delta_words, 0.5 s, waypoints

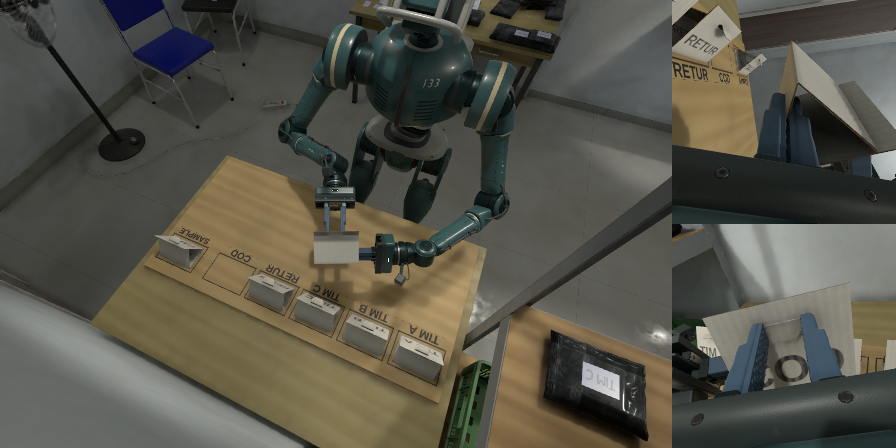R -6 799 471, 0 12 -99, -100 0 1, 29. L 33 863 427, -100 0 -1, 0 -93 36, 1. Base. Camera 1050, 0 85 52, 100 0 0

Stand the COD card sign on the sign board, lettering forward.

R right 2 up 1 near 2 tipaway 0 open 17 L left 2 up 1 away 3 tipaway 0 close 1 B500500500
